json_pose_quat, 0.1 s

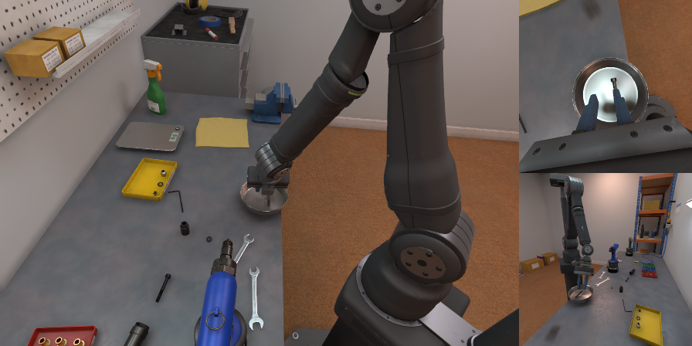R 445 -5 69, 36 -30 -88, -65 -76 -1, 28. Camera 17 471 697, 52 -54 -66, -68 -73 7
{"arm": {"position": [0.445, -0.005, 0.069], "rotation": [0.081, 0.909, -0.339, 0.229], "gripper": 0.028}}

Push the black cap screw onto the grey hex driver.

{"arm": {"position": [0.440, 0.036, 0.094], "rotation": [0.068, 0.906, -0.356, 0.218]}}
